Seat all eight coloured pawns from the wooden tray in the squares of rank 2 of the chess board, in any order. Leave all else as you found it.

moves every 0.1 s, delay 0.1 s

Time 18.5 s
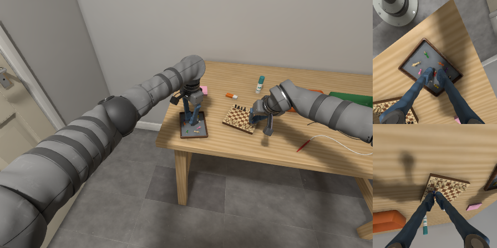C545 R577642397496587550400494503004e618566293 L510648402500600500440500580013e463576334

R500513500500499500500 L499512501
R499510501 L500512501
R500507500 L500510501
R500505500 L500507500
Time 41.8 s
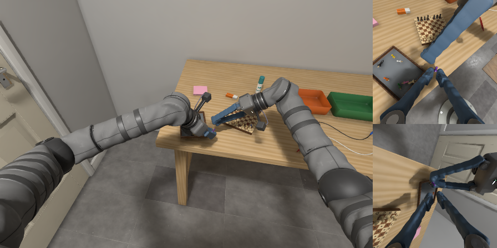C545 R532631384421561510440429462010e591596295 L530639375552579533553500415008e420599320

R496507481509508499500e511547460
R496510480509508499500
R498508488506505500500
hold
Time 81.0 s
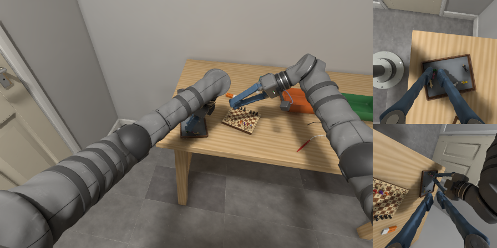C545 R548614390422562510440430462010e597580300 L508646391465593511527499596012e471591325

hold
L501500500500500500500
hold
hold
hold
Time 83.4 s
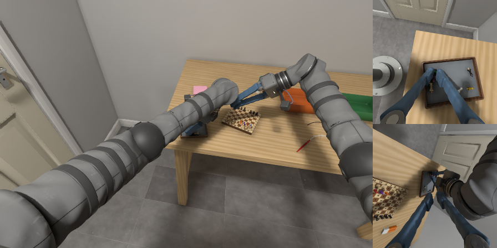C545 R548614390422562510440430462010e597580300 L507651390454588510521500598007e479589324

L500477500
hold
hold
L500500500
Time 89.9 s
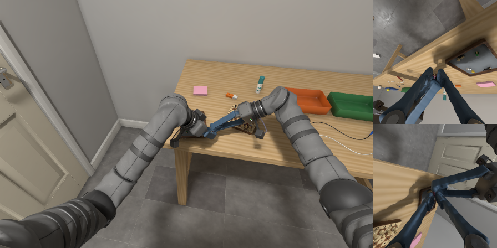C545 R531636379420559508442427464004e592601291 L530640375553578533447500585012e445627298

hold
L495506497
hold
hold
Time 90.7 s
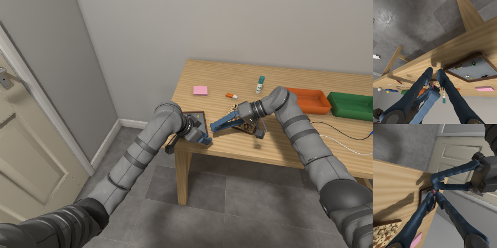C545 R531636379420560509441428464004e592602291 L525645372552579533446500584012e441629294

R531496526510509481500 L467497515485490513500
R536498530510509480500 L474498514480475507500e513483523
R537499531510509480500 L485499508475457500500e524490514
R538501531509509480500 L495500502473443496500e531496506
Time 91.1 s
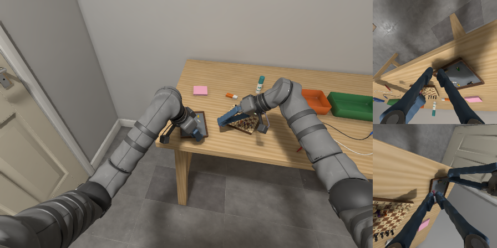C545 R540634387436573523425445464004e597599290 L516644376538589524436507576012e443622303

R538502532509509480500 L496501501474440496500e532495504
R538505531509509480500 L487500509479453502500
R537507531509509480500 L476499518484470509500
R531511526509509480500 L466500526487484514500
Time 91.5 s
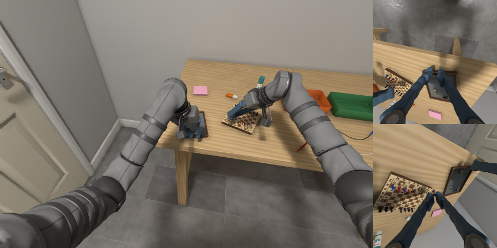C545 R552635396454582535412465467004e598594293 L514644377529594518406524526012e452620306

R523512520508509480500 L465502527488490515500
R513514511506506486500 L470507523489492516500
R506514505 L478510517490492515500
R503511501 L488509509493495511500
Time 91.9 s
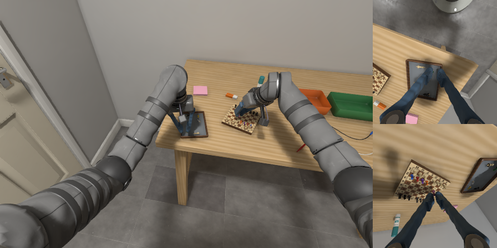C545 R562639405480586547404491474004e597594294 L502645386510599506400510500012e456610316

R501507499500501499500 L494504504497497506500
L497501501
hold
R500500500
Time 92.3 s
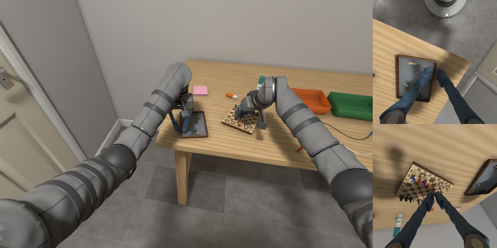C545 R563641405482586548403494476004e597595293 L499647388500600500400500495012e459605319

hold
R500502501 L500503500
R500507501 L500508501
R499511501 L500513501
R499511500 L500514501
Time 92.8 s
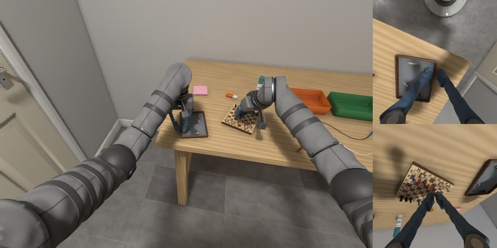C545 R563642405482586548403494476004e596595293 L499648388500600500400500495012e459605319

R499508500 L500512500
R500507500 L500508500
R500505500 L500505500
hold
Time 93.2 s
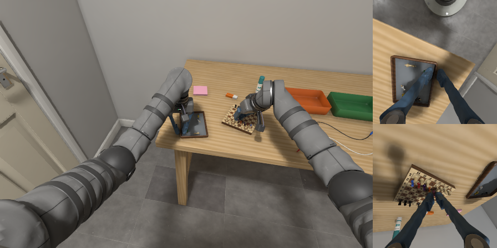C545 R563645405482586548403494476004e595596293 L499651389500600500400500495012e458606319

hold
hold
L500500500500500500488
hold
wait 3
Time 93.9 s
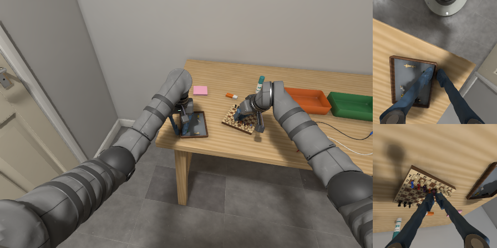C545 R563646405482586548403494476004e595596293 L499652389500600500400500495012e458606319

hold
hold
R500503500 L500500499
R500505500 L499500497
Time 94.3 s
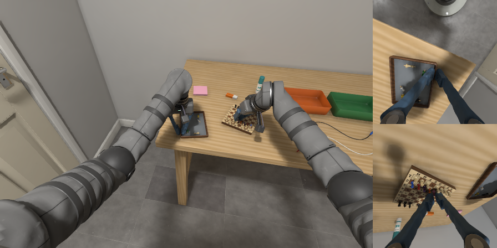C545 R563646405482586548403494476004e595596293 L499652389500600500400500495003e458606319

L496500494
L494500491
L491500488
L491500486
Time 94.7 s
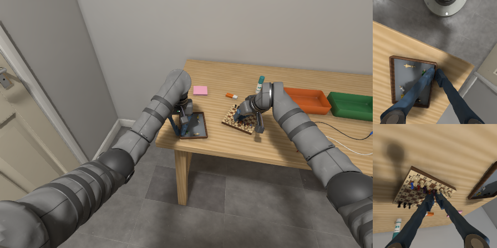C545 R563647405482586548403494476004e595597293 L498652387500600500400500495003e457608317

L490500484
L489500483e486512490
L489500483e479509494
L489500484e473504497
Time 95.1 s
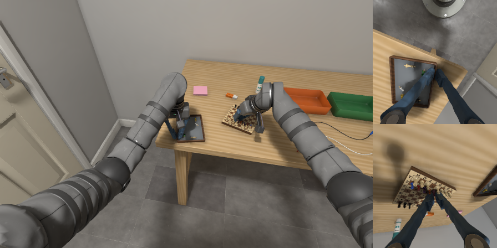C545 R563647405482586548403494476004e595597293 L495652382500600501400500495003e454613314

L491500485e473502499
L492500487e476500500
L494500490e480499501
L496500494e485498502
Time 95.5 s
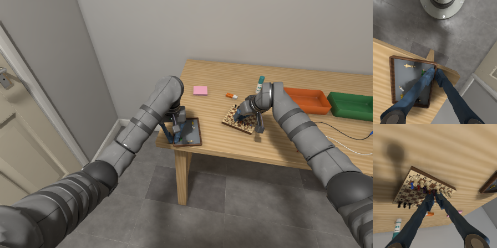C545 R563647405482586548403494476004e595597293 L492652377500600501400500495003e445614313

L498500497e491498502
hold
hold
L500500500
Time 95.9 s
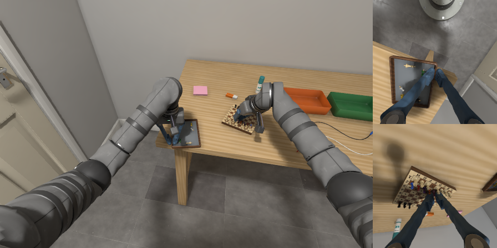C545 R563647405482586548403494476004e595597293 L490652375500600500400500495003e441614313

hold
hold
R500502500500500500504 L500500500500500500510
L500500500500500500506
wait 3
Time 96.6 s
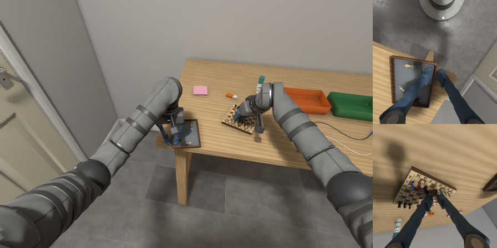C545 R563647405482586548403494476010e595597293 L490652375500600500400500495016e441614313

hold
L500497500e496496503
R500499500 L500490500e489489509
R500497501 L500486500499502500500e486482514
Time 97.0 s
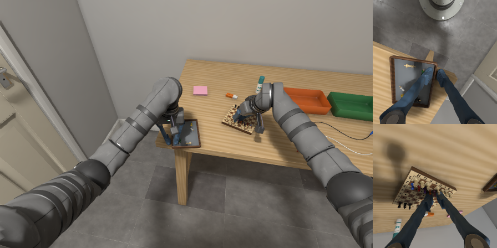C545 R563647405482586548403494476010e595597293 L490652375500600500400500495012e441613313

R500493502 L500487500496504501500e489479517
R499487504 L501491499493506502500e495478517
R499482506 L502493499492507502500e500477518
R498479505499499503500 L503493499491508502500e502477517
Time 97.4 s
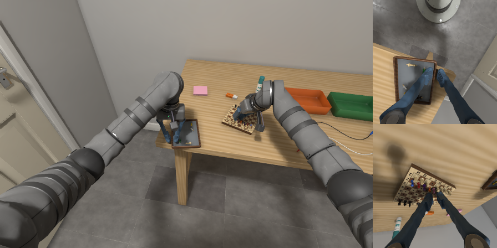C545 R563645406482586548403494476010e595596293 L491648375498600496400498500012e437607318

R497478501496496509500 L504493499491508502500e504477516
R495476495494494515500 L505493499491508501500e507478515
R493471490493492518500 L507494498491508501500e509479514
R489466485492491519500 L508495498492507501500e511480513
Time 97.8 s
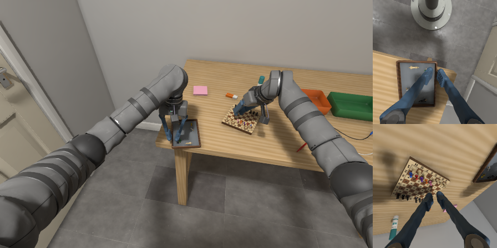C545 R562638406474586545405485473010e595592296 L492646374495599487400496509012e439600324

R487465482492491519500 L508496498492507501500e513481512
R486465481491491519500 L508498499492507501500e516482511
R486466480491491519500 L508499499491508501500e518483510
R485467479491490519500 L508501499491508501500e520485508
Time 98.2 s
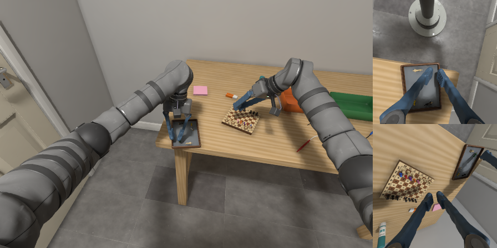C545 R558627401452581534414463466010e598587297 L495645374492597478402496517012e443593328

R483468477491490519500 L507503499491508500500e520487507
R482474478491490519500 L505505498491507500500e520488505
R482483480491490519500 L503506499491507500500e520488504
R486492485492492515500 L501504499493506500500e516490503
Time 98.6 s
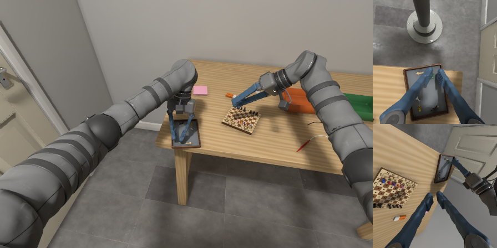C545 R552616394432571520428442462010e599583298 L497645373489594468404498527012e450588331

R491497491495495510500
hold
L500500500
hold
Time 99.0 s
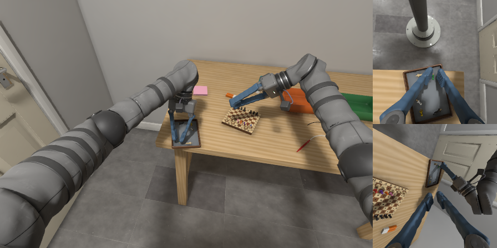C545 R548614390422561510440430462010e597581300 L497646373487592463405500532012e454586331

hold
L501503500500495500500
L502505500500490500500e494497502
L503507499500486500500
L503507500500486500500
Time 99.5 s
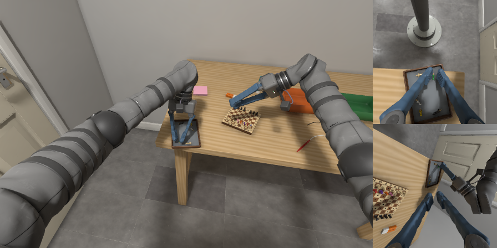C545 R548614390422561510440430462010e597581300 L497647373488592463404500529012e454586331

L502508500500490500500
L501509500500494500500
L500508500
L500507500
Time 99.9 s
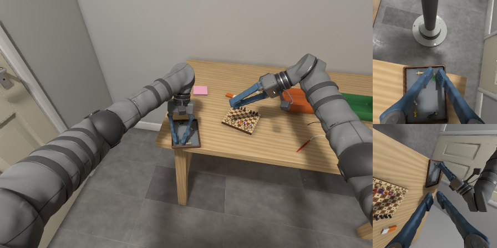C545 R548614390422561510440430462010e597581300 L498650373494592461401499515012e452586331

L500506500
L500507499
hold
hold
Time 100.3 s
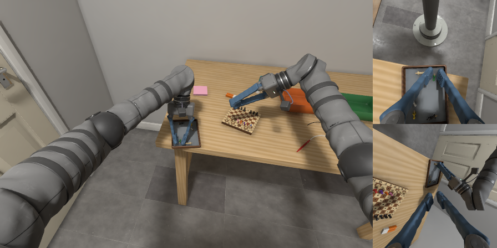C545 R548614390422561510440430462010e597581300 L498652373494592462401500514012e453587331

hold
L500504499500500500496
hold
hold
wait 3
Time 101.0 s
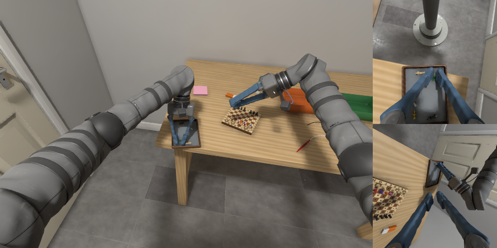C545 R548614390422561510440430462010e597581300 L498652373494592462401500514007e452587331

R500501500 L499501499
R498502499 L499488499
R497505498 L500475499500501499500
R494507496 L504471500504503494500
R493509495 L509478501509505489500
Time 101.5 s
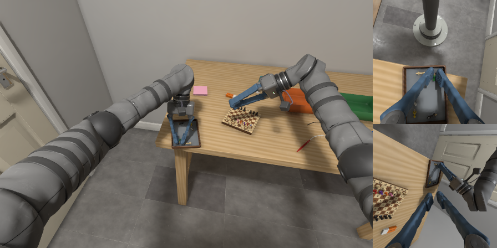C545 R548615390422561510440430462010e597582300 L498650373494592462401500514007e451586331

R491510495 L515488501512506485500
R491511494 L520492500514507484500
R491511494 L525494500515507484500e483528485
R491511494 L527495499516507484500
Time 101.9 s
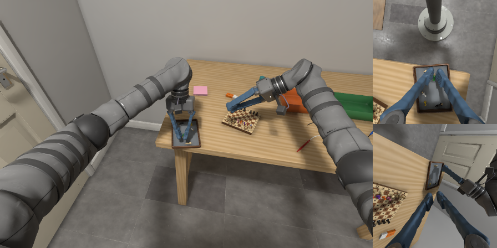C545 R545618388422562510440430462010e597585298 L502643373506596473403512522007e442589330

R490510494 L527496500516507485500
R490511494 L525497500517510486500
R490511494 L518498501519526487500
R491511494 L512499501522541489500
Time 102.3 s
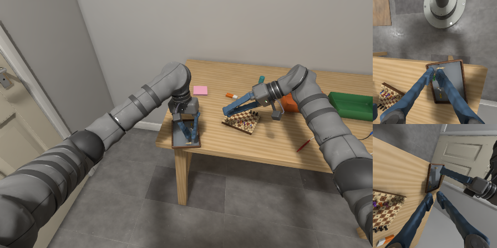C545 R543621386422562510440430462010e597590296 L510641373520597488408522531007e438599325

R491511494 L512499501523539490500e496526481
R491511495 L518498501522526490500
R491511494 L525498500520514489500
R491511494 L527497501520508489500
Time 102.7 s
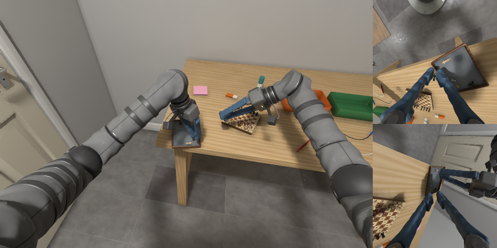C545 R539625384422561510440430462010e596593294 L516641373533594504433520571007e436607318

R491511494 L527498502520507489500
R491511494 L526497503521506489500
R492510495 L523498504521506490500
R494507496 L519498504520505490500
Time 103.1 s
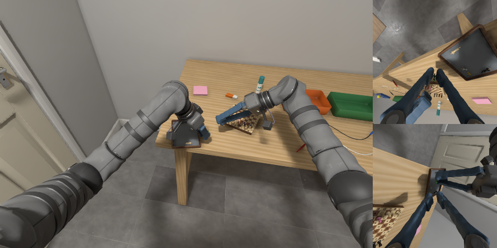C545 R536628382422561510440430462010e595597293 L524640374544588519441512580007e436615311

R497504498 L511498503514503493500
L505499502508502496500
hold
hold
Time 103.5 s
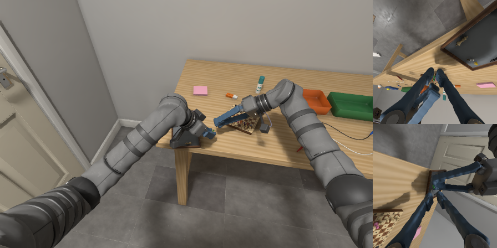C545 R534631381422561510440430462010e595598292 L530639375554577533447501585007e435621305

hold
R493507496495498505500
R487513493490497509500
R486516493490497508500
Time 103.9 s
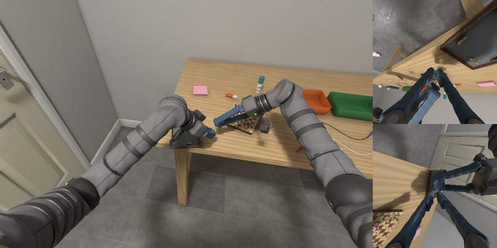C545 R534631381421561509441429462010e594598292 L530639375554577534447500585007e435621304

R491512495
hold
R499503499
hold
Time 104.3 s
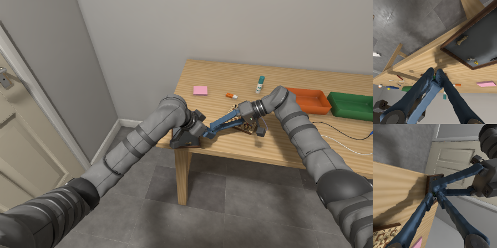C545 R531635379417555502447422467010e590597294 L530639375554577534447500585007e435621304

hold
hold
R500500500500500500496
hold
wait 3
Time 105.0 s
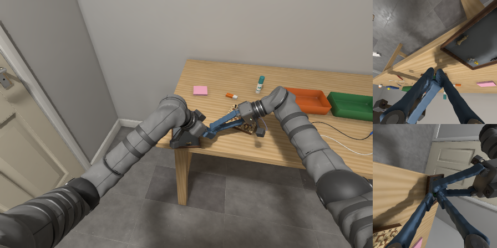C545 R530636379417555502447422467008e590597294 L530639375554577534447500585007e435621304

hold
hold
hold
L500499500500500500505
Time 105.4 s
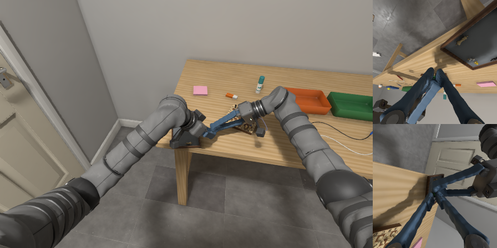C545 R530636379417555502447422467005e590597294 L530639375554577534447500585007e435621304

hold
hold
hold
L496506497
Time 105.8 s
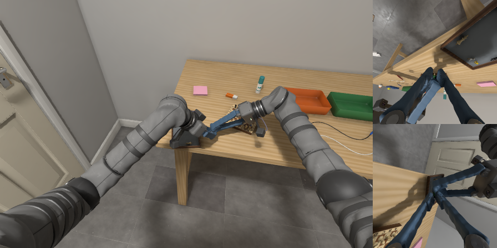C545 R531636379417555502447422467004e590597294 L530639375554577534447500585012e435621304

L488515492e490509486
L484519490
hold
L494506497
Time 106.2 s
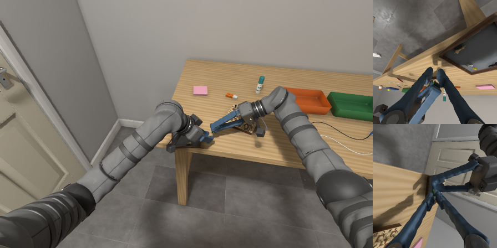C545 R531636379417555502447422467004e590597294 L527643373554577534447500585012e432623301

L499501499
hold
hold
R506498506503504494500 L494500503494496503500
R513496512506507487500e510506493 L488500506489491507500
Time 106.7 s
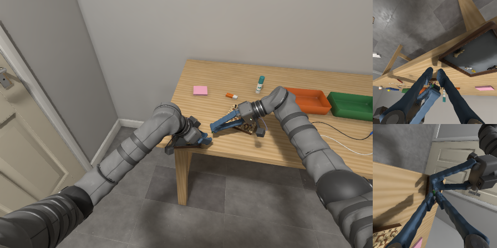C545 R531636379417555502447422467004e590597294 L526644372554577534447500585012e431624300

R523495521509510482500 L483499515484488510500
R529496528510510480500 L482498522483486511500
R534498533510510479500 L482498529483486511500
R534499534510510479500 L484499530483483511500
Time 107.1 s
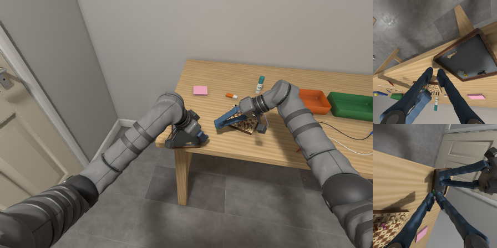C545 R537635385428568514432435467004e594598293 L521644376543586527437507577012e434619307

R535501535509510479500 L489499522481470506500
R535503534509510479500 L493500513479456502500
R535504535509510479500 L493500514481457504500
R534507533509510479500 L490501522484467508500
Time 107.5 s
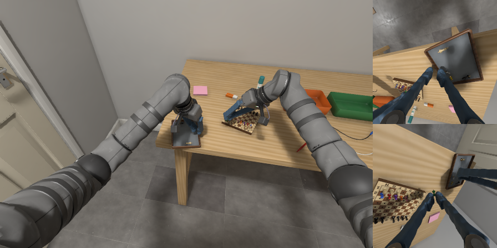C545 R548635396449581529415457470004e595593295 L517644384529594518416516552012e442610316

R529510529509510478500 L488502530486478512500
R522512521508510479500 L488505531488482513500
R512514512506507485500 L489508526489484514500
R505514506 L492510518491485514500
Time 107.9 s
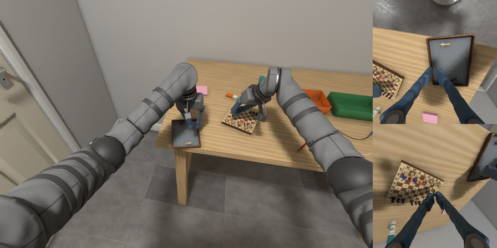C545 R559638406474587541404482477004e593590297 L514645393514599508402512519012e454599324

R501512501 L495508509494489511500
hold
hold
L500501501
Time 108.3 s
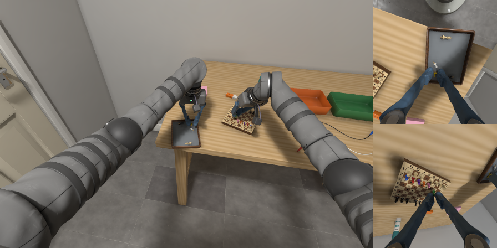C545 R560642407481587545403489480004e592591297 L511647397500600500400500504012e465589328

hold
R500500500
hold
R500503500 L499502500
R499508501 L498506500500499500500
